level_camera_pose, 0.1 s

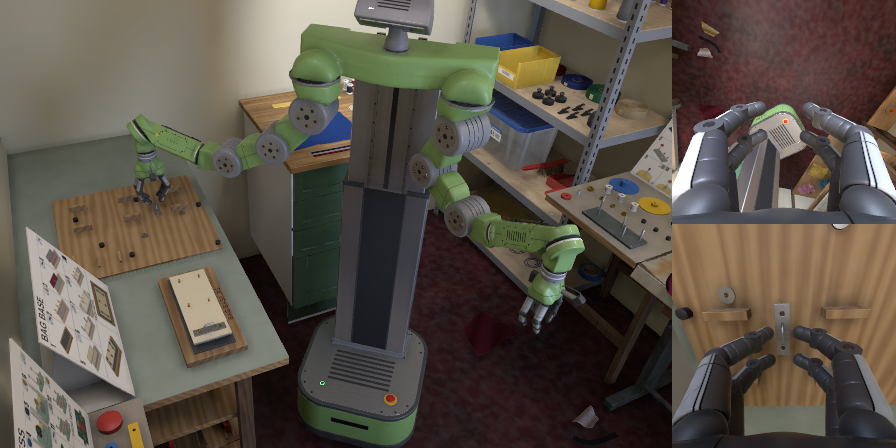R -563 1151 1650, 0 100 -1, -90 0 -44, 20, tips 18 -18 146, 18 18 146, -18 18 146, -18 -18 147. L 559 1085 1068, 0 100 0, -72 0 -69, 40, tips 18 28 147, 18 -28 146, -18 -28 146, -18 28 146. Base. Camera 2031, 3 60 80, 100 -4 0
R359788663500600499410500456020t500500500i500500500m500500500r500500500 L640771517500600500428500431040t500500500i500500500m500500500r500500500 B500500500

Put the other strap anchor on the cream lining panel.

R360790662500600500410500456020
